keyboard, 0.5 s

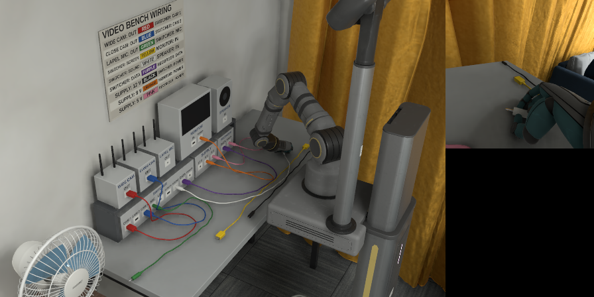R 249 1174 1908, 2 79 62, 100 0 -4, 2, tips 11 27 90, 16 46 91, 6 38 52. Base. Camera 1174, 0 52 85, 100 0 0

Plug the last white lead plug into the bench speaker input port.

> a1 f2 x2 thumb -1 -5 2 index -1 5 3
